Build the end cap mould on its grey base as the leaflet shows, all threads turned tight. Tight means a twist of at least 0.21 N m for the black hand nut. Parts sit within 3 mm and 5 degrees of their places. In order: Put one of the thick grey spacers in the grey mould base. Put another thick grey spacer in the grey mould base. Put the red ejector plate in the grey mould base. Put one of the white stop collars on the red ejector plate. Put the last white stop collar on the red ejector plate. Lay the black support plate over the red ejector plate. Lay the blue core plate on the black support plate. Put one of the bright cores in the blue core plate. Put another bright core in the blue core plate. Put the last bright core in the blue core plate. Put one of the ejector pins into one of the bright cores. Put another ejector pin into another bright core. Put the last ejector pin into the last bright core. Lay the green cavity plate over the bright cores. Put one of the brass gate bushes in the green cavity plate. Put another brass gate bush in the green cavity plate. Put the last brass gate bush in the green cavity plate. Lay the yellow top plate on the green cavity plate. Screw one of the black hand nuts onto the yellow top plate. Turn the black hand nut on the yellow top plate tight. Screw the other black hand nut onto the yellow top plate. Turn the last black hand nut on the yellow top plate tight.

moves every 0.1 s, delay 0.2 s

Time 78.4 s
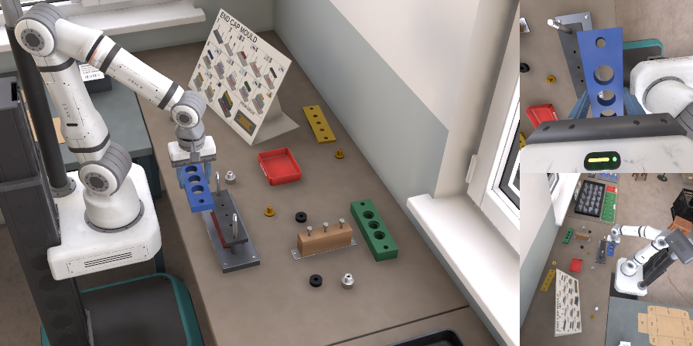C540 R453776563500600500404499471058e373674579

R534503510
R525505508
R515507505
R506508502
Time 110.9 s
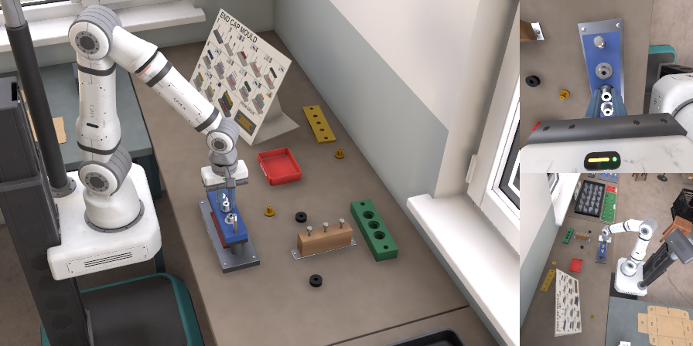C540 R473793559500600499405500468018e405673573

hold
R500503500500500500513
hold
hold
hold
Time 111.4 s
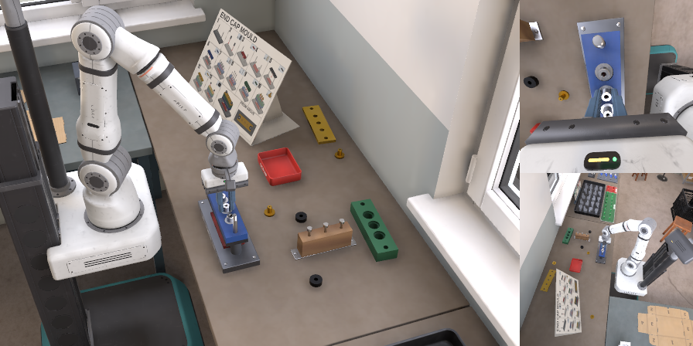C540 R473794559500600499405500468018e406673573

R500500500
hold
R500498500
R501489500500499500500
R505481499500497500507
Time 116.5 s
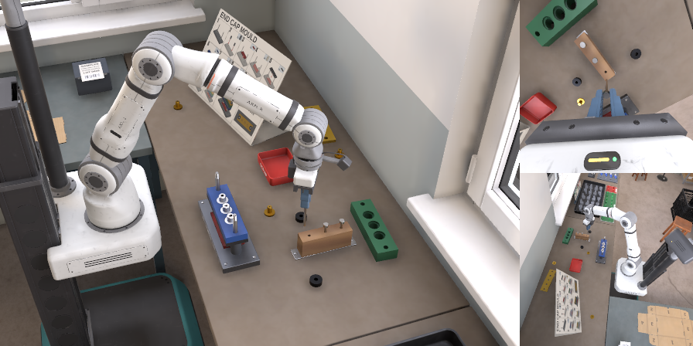C540 R522773543500600500476500403013e439683564

R450494507500507501500
R450497507500507501500
R449498507500507500500
R450499507500507500500
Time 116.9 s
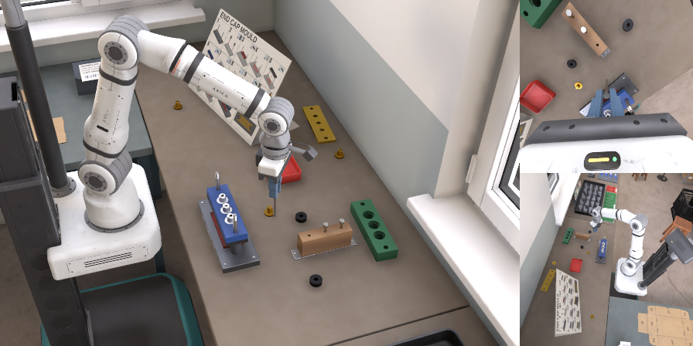C540 R502769546500600500466500406013e421676568

R453499507500507501500
R463499506500505501500
R473499504500503501500
R486499502
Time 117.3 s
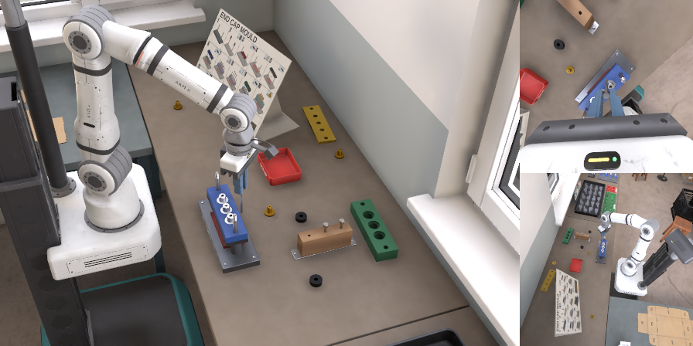C540 R481768549500600500457500410013e402672573

hold
hold
hold
R500504499501500500500
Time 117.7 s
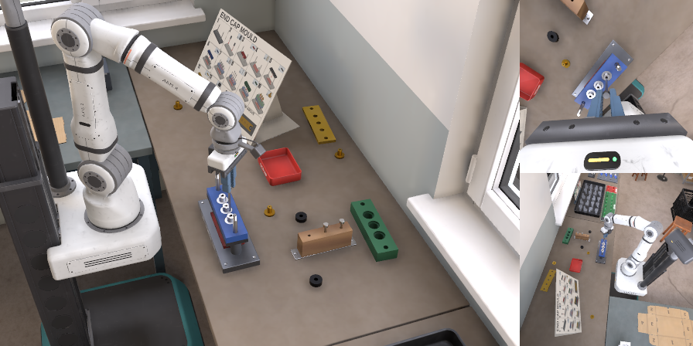C540 R476768550500600500455500411013e395672575

R500509499
R500511499
R500512499
R500517499
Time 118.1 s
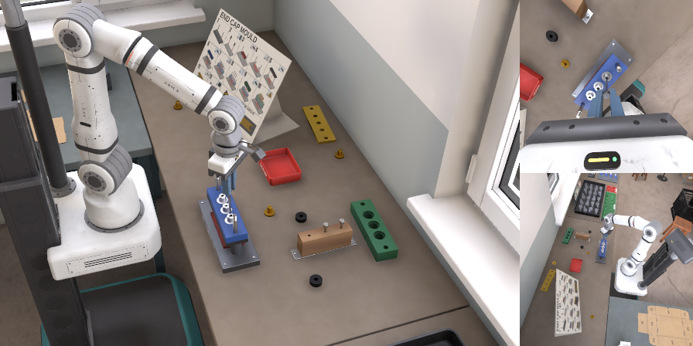C540 R476771550499600501455501411013e397672574

R501522500
R500523500
R500521500500500499500
R500523500
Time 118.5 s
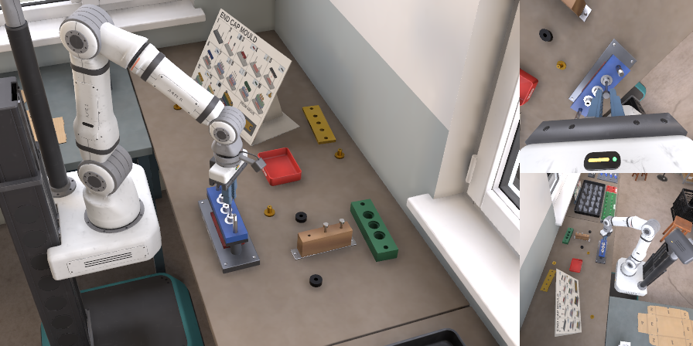C540 R476778549499600501455500411013e400672573

R500526500
R500522500
R500515500
R499507500
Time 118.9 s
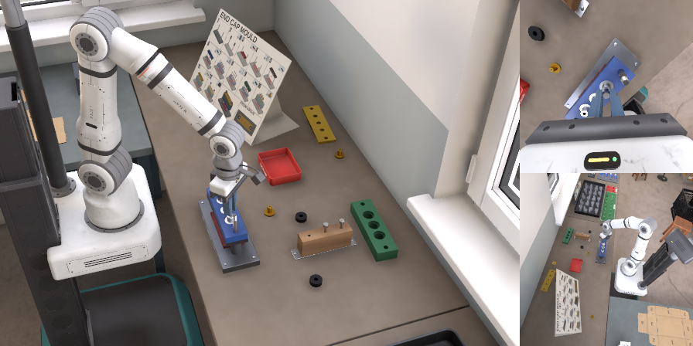C540 R476789549500600501455501410013e406673571

hold
R500502500
hold
R500502500500500501514
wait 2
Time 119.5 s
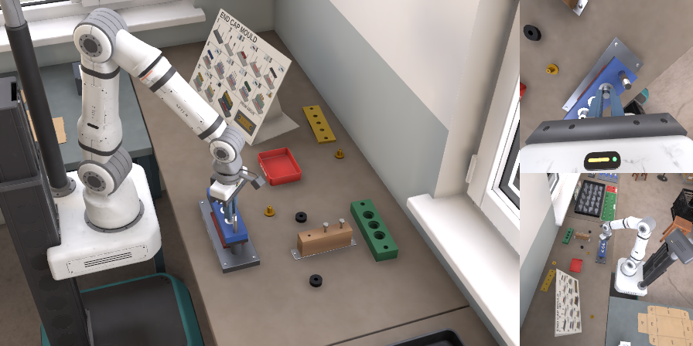C540 R476791549500600501455501411013e408673571

hold
R500498500
R500488500
R500475500
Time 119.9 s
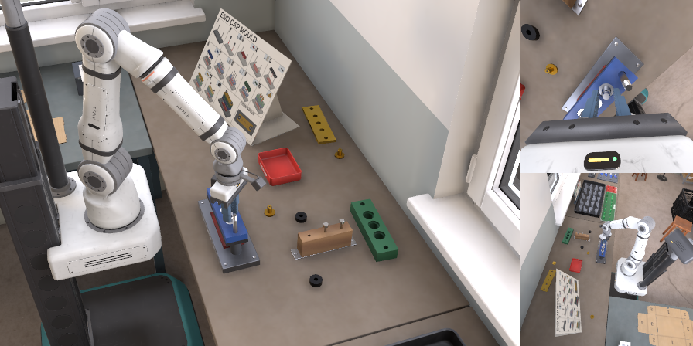C540 R476792549500600501455501411027e409673571

R500460500
R504454499500500500512
R521467499500498500500
R541488498500495500500
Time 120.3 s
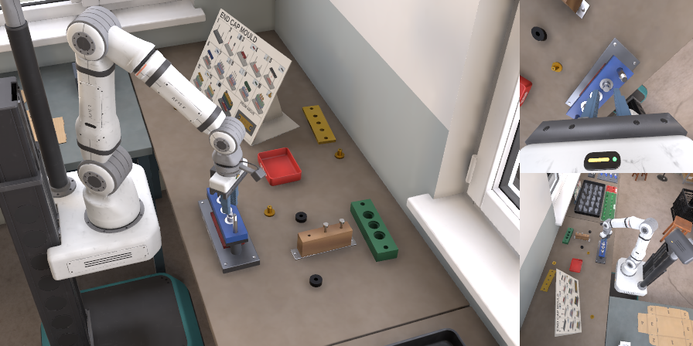C540 R476782549500600501455501411027e403672573

R553506497500494500500
R554514497500494500500
R553517498500493500500
R554518498500492500500
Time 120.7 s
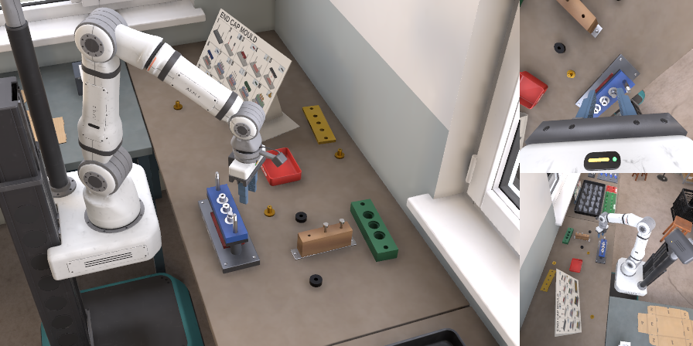C540 R491774549500600501460500408039e411673571

R554519497500493499500
R553519497500493499500
R553519498500493499500
R551519498500494499500
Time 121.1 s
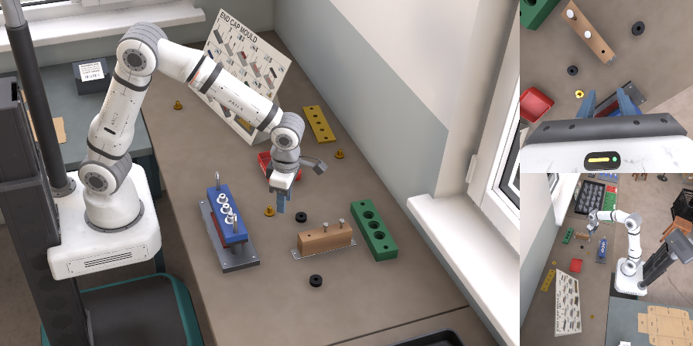C540 R513781548499600500470500405039e434680566

R542515498500495499500
R531511498
R516505499
R505502500500499499500
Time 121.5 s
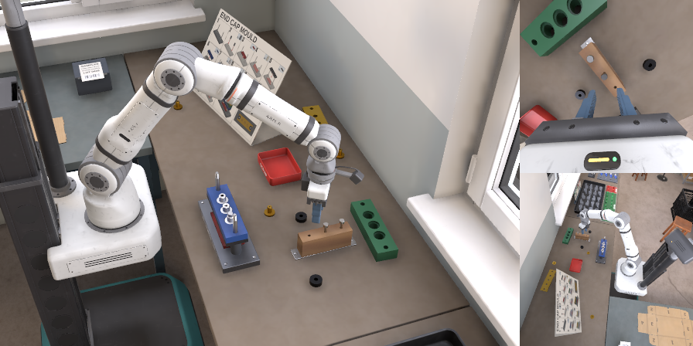C540 R534789547499600500479500402039e452691564

hold
hold
R500508499
R499515498
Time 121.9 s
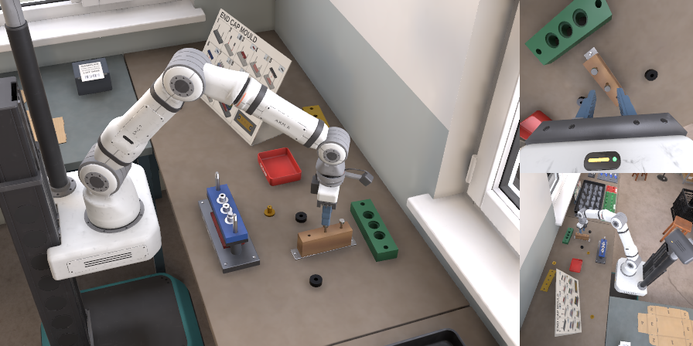C540 R538790547500600500480500402039e455694563

R500518498
R500514499
R500508500
hold
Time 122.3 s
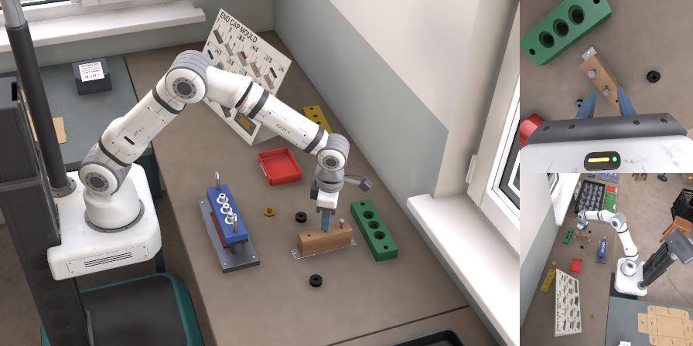C540 R538795546500600500480500402039e457695563

hold
hold
R500500500500500500462
hold
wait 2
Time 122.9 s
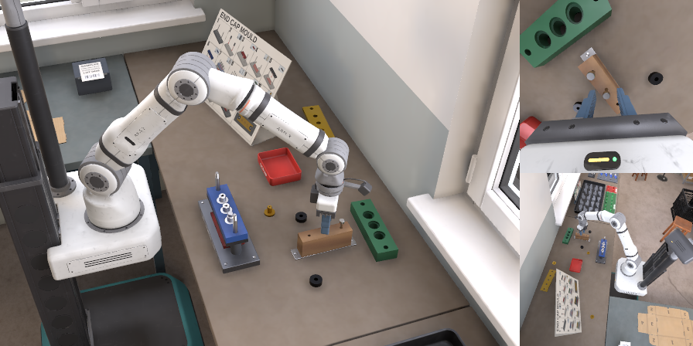C540 R538797546500600500480500402039e458696563

hold
hold
hold
hold
